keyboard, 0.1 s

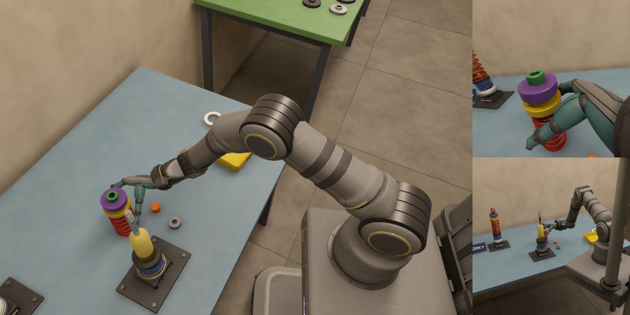R -258 759 408, -45 57 -68, -83 0 55, 81, tips 13 -12 103, 20 88 104, 6 90 106. Base. Camera 852, 3 80 60, 100 -4 0

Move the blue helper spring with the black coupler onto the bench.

> d7 r4 w9
